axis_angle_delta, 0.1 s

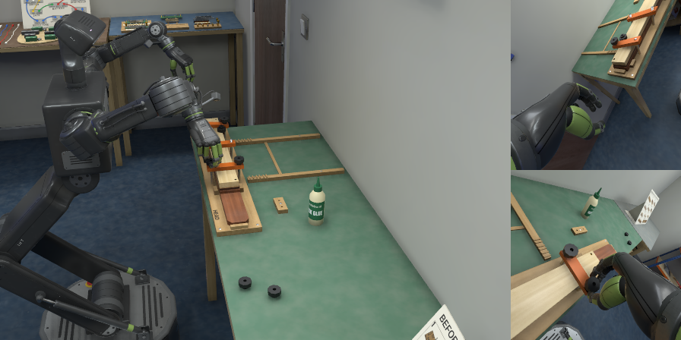R 403 -163 101, -1 0 -100, 45 -90 0, 23, tips 12 26 124, 24 66 125, 6 64 124, -10 42 56, -22 42 51. L 370 439 152, 0 0 -100, -82 57 0, 26, tips 15 -26 124, 24 -67 126, 6 -67 126, -10 -40 66, -21 -39 59. Base. Camera 235 -1685 916, 17 86 -48, 98 -20 0

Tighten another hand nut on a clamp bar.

right position: 0.1 0.0 0.1; rotation: 0.00 0.00 -1.00 26.8; gripper: 2.5; thumb: 0.3 -0.1 0.0; index: 0.0 0.2 0.0; middle: 0.0 0.3 0.1; ring: 0.0 0.0 0.0; little: 0.0 0.0 0.0
left position: 0.0 0.1 0.0; rotation: -0.99 -0.08 -0.12 0.1; gripper: 2.7; thumb: 0.0 0.0 0.0; middle: 0.0 -0.1 0.0; ring: 0.0 0.0 0.0; little: -0.1 0.0 0.0
base: 0.0 0.0 0.0
